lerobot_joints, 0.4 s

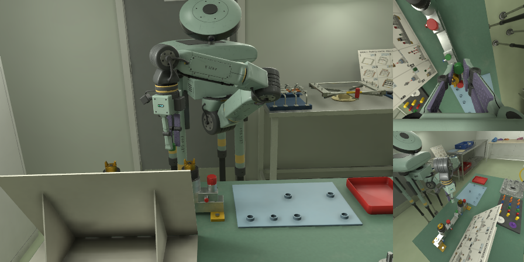R joints -17 120 70 91 58 108 45, 591 -273 1067, 0 1 -100, -78 63 1, 20. Torso joints 578. Base. Camera 1548 -451 1425, -92 24 -32, 27 96 -5
{"j1.pos": -17.1, "j2.pos": 120.4, "j3.pos": 69.8, "j4.pos": 90.6, "j5.pos": 57.7, "j6.pos": 107.6, "j7.pos": 44.7, "grip.pos": 17, "t1.pos": 577.8, "forward.pos": 0.0, "left.pos": 0.0, "turn_left.pos": 0.0}

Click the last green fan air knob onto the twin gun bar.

{"j1.pos": 1.7, "j2.pos": 121.2, "j3.pos": 75.4, "j4.pos": 76.4, "j5.pos": 61.3, "j6.pos": 109.3, "j7.pos": 40.1, "grip.pos": 13, "t1.pos": 577.4, "forward.pos": -0.1, "left.pos": 0.1, "turn_left.pos": 0.0}
